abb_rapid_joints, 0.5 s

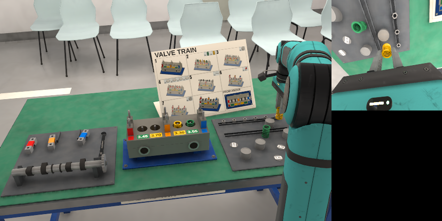R joints 15 11 97 0 72 69, 730 -185 865, 0 0 -100, 99 10 0, 26. Camera -269 224 1500, 85 3 -53, 0 -100 -5
MoveAbsJ [15.4,10.6,97.1,-0.2,71.9,68.8], vmax, fine, tool0;
g_MoveTo 25.8;

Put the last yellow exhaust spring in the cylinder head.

MoveAbsJ [5.3,4.2,96.6,-0.2,79.0,78.9], vmax, fine, tool0;
g_MoveTo 0.0;
